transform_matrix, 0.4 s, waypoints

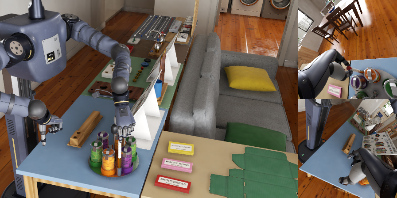R 280 -282 173, 0 0 -100, -15 99 0, 49, tips 15 2 124, 15 90 125, 7 44 75, -10 41 66, -21 39 59. L 570 -196 202, -1 3 -100, -62 79 3, 4, tips 15 -31 124, 16 -55 126, 6 -45 63, -10 -42 56, -22 -41 51. Base. Camera 1057 -1274 1034, -29 83 -48, 93 36 7
right matrix: -0.988 -0.152 -0.004 0.280 -0.152 0.988 -0.001 -0.282 0.004 0.000 -1.000 0.173; gripper: 0.049; thumb: 0.015 0.002 0.124; index: 0.015 0.090 0.125; middle: 0.007 0.044 0.075; ring: -0.010 0.041 0.066; little: -0.021 0.039 0.059
left matrix: -0.788 -0.616 -0.009 0.570 -0.616 0.787 0.026 -0.196 -0.009 0.026 -1.000 0.202; gripper: 0.004; thumb: 0.015 -0.031 0.124; index: 0.016 -0.055 0.126; middle: 0.006 -0.045 0.063; ring: -0.010 -0.042 0.056; little: -0.022 -0.041 0.051
base: 0.000 0.000 0.000

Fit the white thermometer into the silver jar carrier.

right matrix: -0.988 -0.152 -0.004 0.280 -0.152 0.988 -0.001 -0.281 0.004 0.000 -1.000 0.173; gripper: 0.050; middle: 0.007 0.044 0.074; ring: -0.010 0.041 0.065
left matrix: -0.787 -0.616 -0.008 0.570 -0.616 0.787 0.025 -0.197 -0.009 0.024 -1.000 0.171; gripper: 0.000; thumb: 0.017 -0.044 0.121; index: 0.018 -0.041 0.121; middle: 0.006 -0.045 0.062; ring: -0.010 -0.043 0.056; little: -0.021 -0.040 0.052
